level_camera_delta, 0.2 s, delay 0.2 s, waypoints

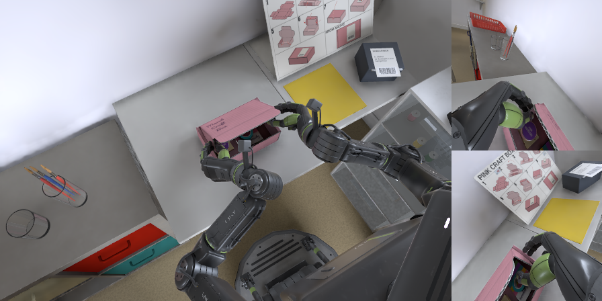R 123 785 433, -80 52 31, 52 33 79, 41, tips 15 19 124, 24 74 125, 7 75 125, -10 40 66, -22 39 60. L -52 786 337, -11 56 82, 96 -15 23, 0, tips 15 -39 125, 24 -53 125, 7 -53 126, -10 -43 56, -22 -42 51. Base. Camera 903, -2 92 38, 100 2 0

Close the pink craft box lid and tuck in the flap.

R508497488500500500501t500500500i500500500m500500500r500500500l501500499 L501502501499499500500t506484494i498504498m499512493r500500500l501501501 B499500500
